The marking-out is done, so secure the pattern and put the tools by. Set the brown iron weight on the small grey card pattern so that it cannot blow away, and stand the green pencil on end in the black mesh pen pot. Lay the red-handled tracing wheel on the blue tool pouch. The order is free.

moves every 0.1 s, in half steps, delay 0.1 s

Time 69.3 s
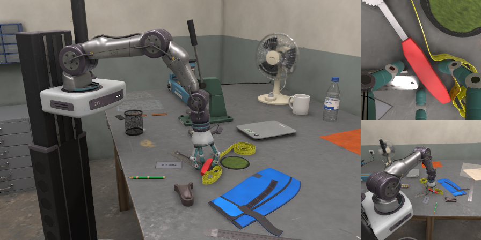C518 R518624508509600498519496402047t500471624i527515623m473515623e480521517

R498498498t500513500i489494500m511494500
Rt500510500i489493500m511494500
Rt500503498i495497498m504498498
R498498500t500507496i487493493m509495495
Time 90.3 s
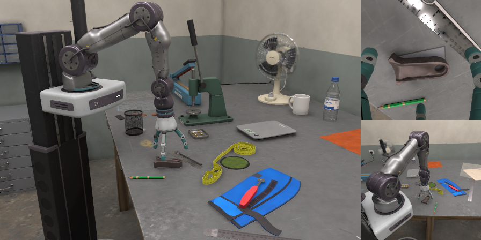C518 R487614515505600499574496433119t500432624i559534624m441534624e473500518

hold
R496484497500500498500t500511500i490494500m511494500
R495468493499500494500t500512500
R491458480495496483500t500511500i490494500
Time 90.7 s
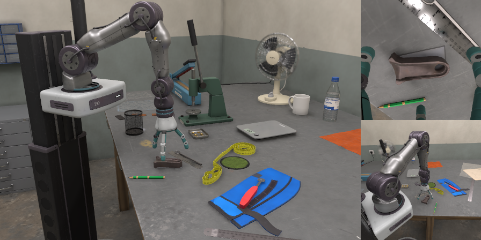C518 R487613515505600498574495433119t500433624i558533623m442533624e472499518

R485460465488494472500t500508499i491495499m508495499
R481476442481490467500t500506500i491495500m509495500
R478496425478486474500t500505500i490494500m510494500
R477516417486486498500t500505500i490494497m510494498
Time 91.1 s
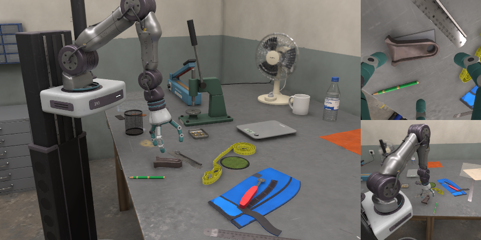C518 R485605508523597491575477438091t500447623i544526623m455526623e466493514

R479530420497488520500t500507500i490494494m510494495
R485540433507490530500t500508500i489494490m510494491
R488544451513492531500t500508497i490494490m511494489
R493546470514494525500t500508495i490494493m509495492
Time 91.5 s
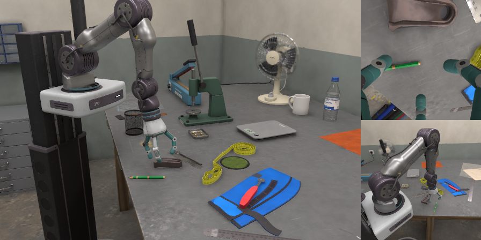C518 R482611493516598490582481446067t500454624i532518618m468519619e465498503

R495544483511496518500t500508493i491495497m509495496
R495538491508496511500t500511491i491495499m509495499
R497528495505498507500t500511492i495497500m505497500
R498514500503500505500t500510495i496498500m505497500
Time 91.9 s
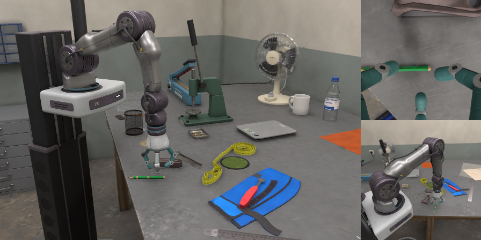C518 R481620489502600499586498449043t500465617i521512611m478513611e467507497

R498504500t500507498
Rt500506499
Rt500505500
R498500500t500505500
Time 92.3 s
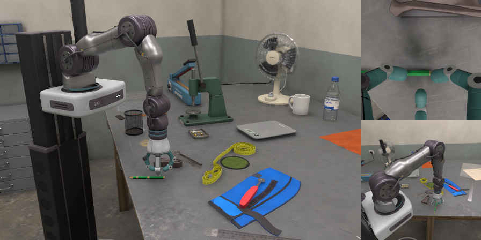C518 R480622489500600500586500449030t500475611i517510611m483510611e467510497

R498504500t500503500
R500508498500498498500
R500510498
R498510500
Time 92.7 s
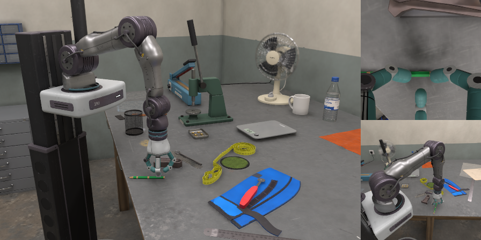C518 R481623488500600500586500449026t500480611i517510611m483510611e468511497

R498510500
R498510500
R498510500
R498510500
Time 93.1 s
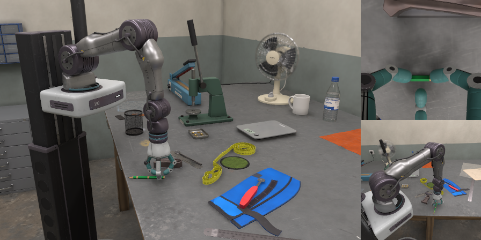C518 R481626489500600500586500449026t500480611i517510611m483510611e468513496

R498510498
R498512498
R496512499500500500500
R498498500
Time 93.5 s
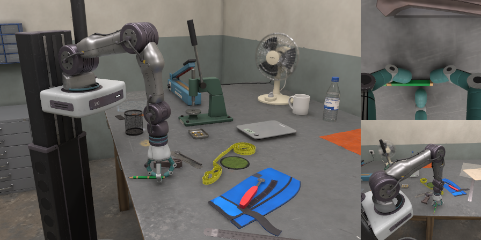C518 R481628488500600500586500449026t500480611i517510611m483510611e469515496

hold
hold
hold
hold
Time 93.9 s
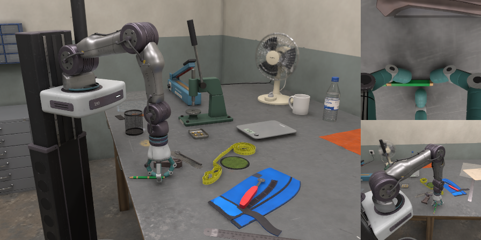C518 R481628488500600500586500449026t500480611i517510611m483510611e469515496

hold
R496500499t500504500i495497500m505497500
hold
Rt500504500
R498502500t500504500i495497500m505497500
Ri495497500m505497500
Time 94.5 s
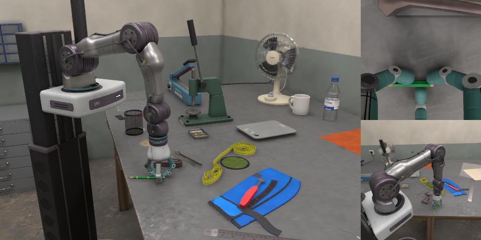C518 R481628488500600500586500449016t500484611i512507611m488507611e469515496

R498500500t500503500
Rt500504500i495497500m500500499
Rt500504500i495497499m500500499
Rt500505500i495497499
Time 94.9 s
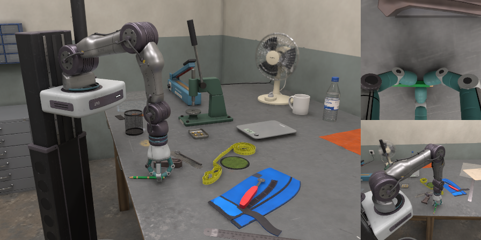C518 R481628488500600500586500449010t500488611i509505612m489506612e469514496

Rt500505500i495497499
Rt500505500i495497500
Rt500505500
Rt500502499i499499499
Rt500502498i496498497m505497497
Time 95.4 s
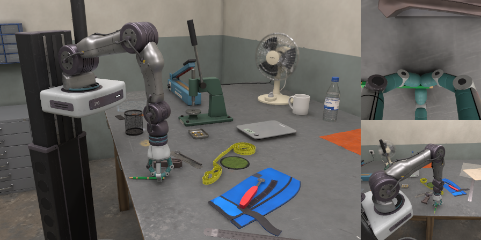C518 R481628489500600500586500449005t500493612i505503612m487507612e469514496

Rt500503497i495497495m506496496
Rt500503497
Rt500504497m507496496
Ri494497496
hold
R498496500
R498480502500498500500
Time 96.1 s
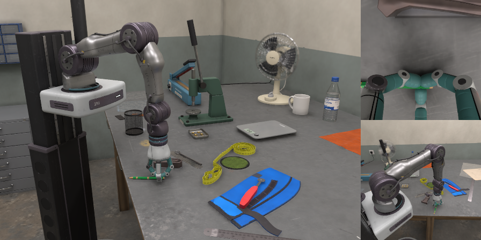C518 R481628488500600500586500449004t500494611i505503611m488507611e469515496

R499460504500494500500t500502499i496497497m505497498
R506438515500484500500i496498497
R509422530502472502500
R514420549503456505500
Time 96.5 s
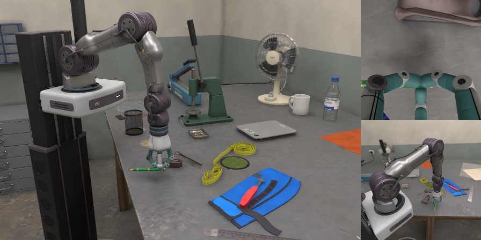C518 R482618491500600500590500457004t500494611i505503612m488507611e467507499

R518426562505446507500i495497496m505497497
R517436568505440507500t500503498m506497497
R513448569505436507500
R511456569505436507500
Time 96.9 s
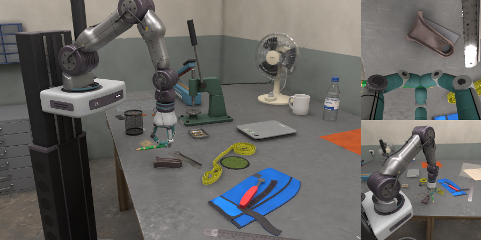C518 R485604502496600502599504489004t500494611i505503612m488507611e466494510

R509462566505438507500
R504466565507438507500
R501468567507438507500
R497470566507438507500
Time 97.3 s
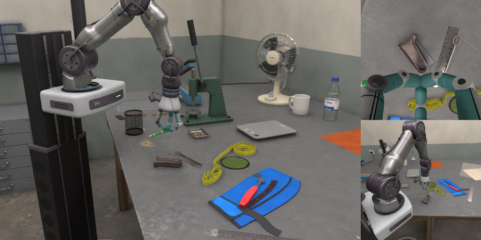C518 R487595519489599502591509541004t500494611i505503612m488507611e466488522

R496472564507438507500
R492474563507438507500
R490474563507436507500
R486476561507436507500
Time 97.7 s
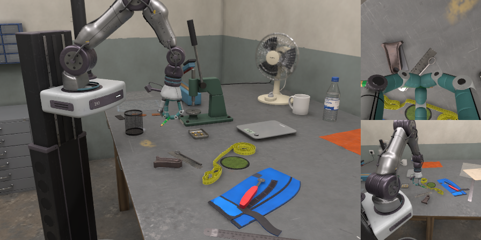C518 R486589534483599500562510577004t500494611i505503612m488507611e464485533

R484476560507438509500
R480476560507438509500t500502498i496498497m505497497
R479478557507438509500
R475480555508438511500t500503498i495497496
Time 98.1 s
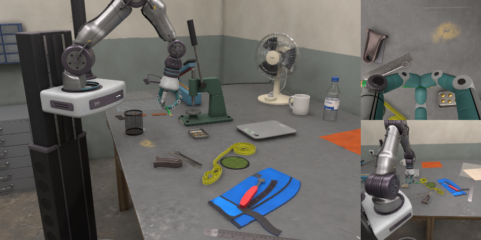C518 R482584548477597496520508598004t500494611i505503612m488507611e461482543

R473480554508438511500t500502498i496498496
R471480554508440511500i496498497
R469480552508440513500
R466482549508440515500
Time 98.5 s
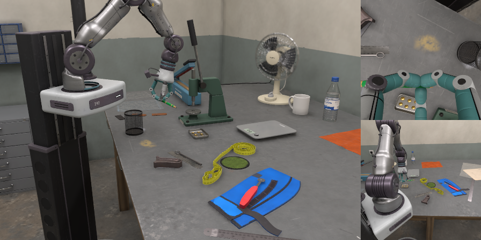C518 R476580560472596490475503597004t500493611i505503611m488507611e458481552

R464484547508440515500t500503498i495497496
R462484546507440517500i496498497
R460484544505440517500
R459484542505440519500
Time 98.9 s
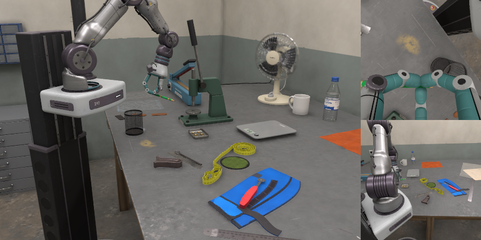C518 R468576571467592480435494576004t500493611i505503612m488507611e453481561

R455486537505440521500i495497496
R454488535502442523500m506497497
R454488533502442525500
R452488531499444528500
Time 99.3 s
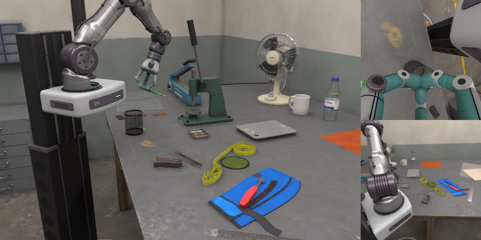C518 R458573580465588467411480542004t500493611i505503611m488507611e448482569

R453490529495446532500
R451494525493448533500
R452498521488450537500
R457500515481456540500
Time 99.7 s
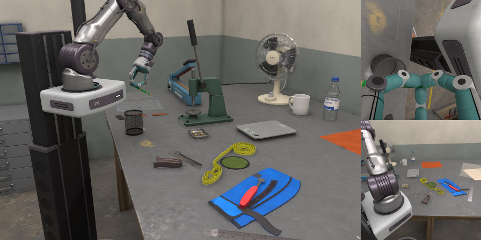C518 R447571586462577449409460506004t500493611i505503611m488507611e444486580

R462504510477464539500i496498497m505497498
R471508503474472536500i495497496m505497497
R478510498472480532500i496498497
R486510498473488526500
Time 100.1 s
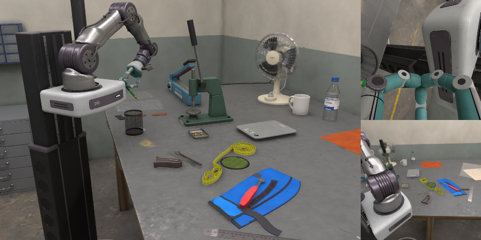C518 R439572589460555427423436494004t500494611i505503611m488507611e442498592

R491510494476492520500
R495508493481496515500
R497506493484498510500
R499504496491500505500
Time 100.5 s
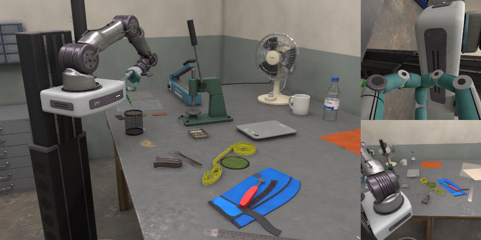C518 R437573588457536417433426502004t500494611i505503612m488507611e442511598

R501502496498500502500
hold
R501498496
hold
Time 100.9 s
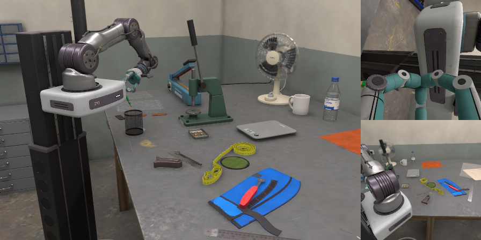C518 R437574588457534416434425504004t500494611i505503612m488507611e443514598

hold
hold
R501500496
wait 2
R505510495502502500500
R509524493502504500500
R509540493
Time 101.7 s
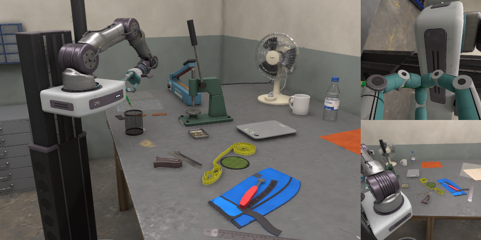C518 R437574588456534417434425504004t500494611i505503612m488507611e443514598

R507550495500502500500
R503554496
R501554496
R501548496502500500500
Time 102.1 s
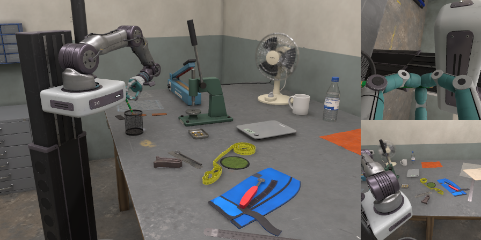C518 R438584587454534418435425505004t500494611i505503612m488507611e445522599

R501542496
R500536498
R498530498
R499522496
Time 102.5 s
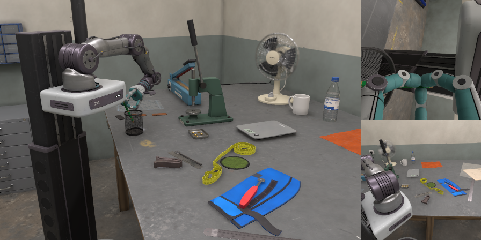C518 R438594587454534418435424505004t500494611i505503612m488507611e446531600

R501516496
hold
Rt500502499
Rt500499499i499500498m503498498
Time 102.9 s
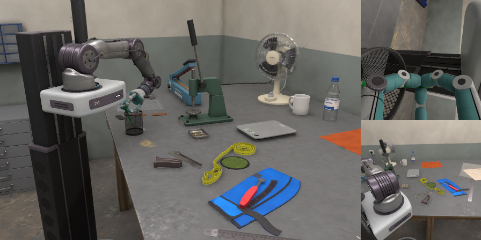C518 R438597587454534418435424505004t500494611i505503612m488507611e446534600

Rt500495500i505503499m500500499
Rt500491501i508505500m498501500
Rt500492501i508505500
Rt500495500
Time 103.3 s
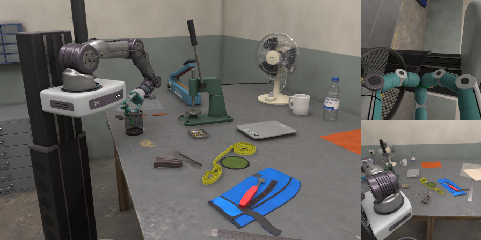C518 R438597587454534418435424505007t500491611i507504611m488507611e446534600

hold
hold
hold
hold
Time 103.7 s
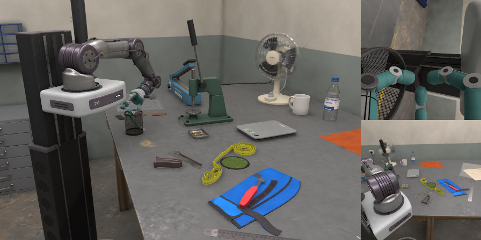C518 R438597587454534418435424505018t500484611i514508611m486508611e446534600

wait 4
R501486496
R500470498
R502450500505500497500
R504436503511500494500t500494500i505503500m495503500
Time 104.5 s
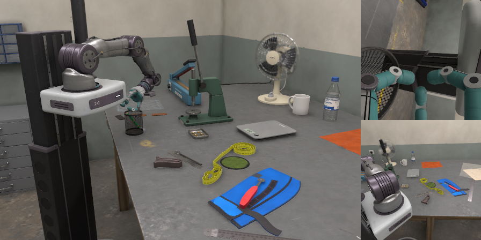C518 R439593588454535418434425505018t500484611i514508611m486508611e446531600

R505428507520500489500t500484502i515509503m485509503
R509428510527500486500t500481506i517510506m482510506
R508440511529500484500t500485505
R508456511529500484500
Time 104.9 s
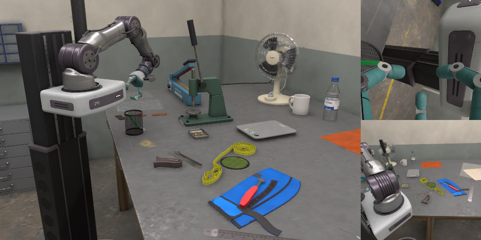C518 R440579590458551425428431493049t500469615i527516615m473516615e444512597

R508468511525500486500t500497501
R507476509520500489500
R505484507516500490500
R504490503511500494500
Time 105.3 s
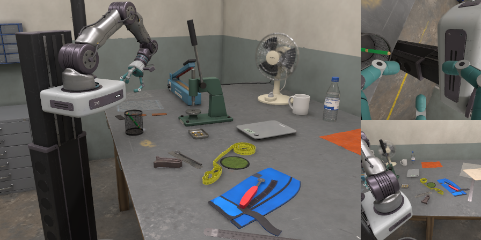C518 R442573593464567435422440482059t500464617i531518617m468518617e441498592

R504494501507500497500
hold
hold
hold
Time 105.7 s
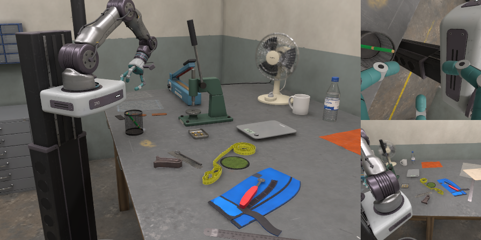C518 R442572594465570438421443479060t500464617i531518617m468518617e440495590

hold
hold
hold
hold
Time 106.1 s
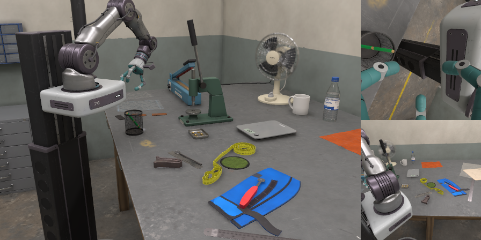C518 R442572594465570438421443479060t500464617i531518617m468518617e440495590

hold
hold
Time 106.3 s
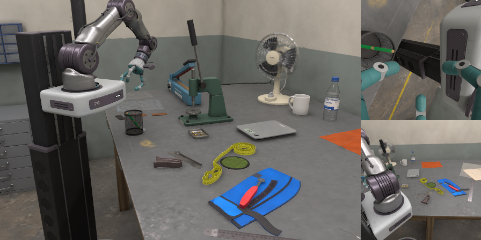C518 R442572594465570438421443479060t500464617i531518617m468518617e440495590

hold
hold
hold
hold
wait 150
done
